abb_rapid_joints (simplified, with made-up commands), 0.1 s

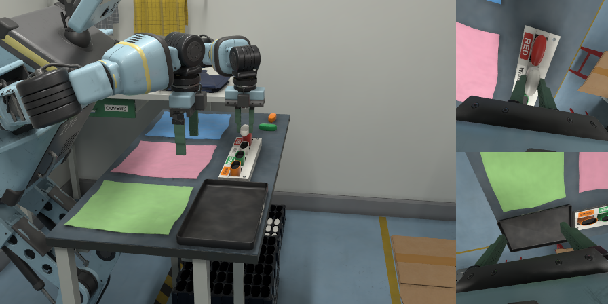R joints 148 48 -97 103 -72 97 -125, 505 -250 188, 0 0 -100, 0 100 0, 110. L joints 123 24 -82 83 89 -98 -30, 582 119 89, 0 1 -100, 100 4 0, 25. Torso joints 299. Base. Camera 811 -1400 642, -17 91 -38, 98 18 -2
T_ROB_R: MoveAbsJ [147.9,48.3,-97.0,102.7,-72.2,97.2,-125.4], v10, fine, tool0;
T_ROB_R: g_MoveTo 110.0;
T_ROB_L: MoveAbsJ [123.5,24.3,-81.7,82.7,88.6,-98.3,-29.6], v10, fine, tool0;
T_ROB_L: g_MoveTo 24.7;
Set_torso [299.2];
Set_base [0.0,0.0,0.0];

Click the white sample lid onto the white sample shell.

T_ROB_L: MoveAbsJ [123.5,21.3,-81.6,80.5,88.5,-98.2,-29.8], v150, fine, tool0;
T_ROB_L: g_MoveTo 20.0;
Set_base [-0.2,-0.1,0.0];
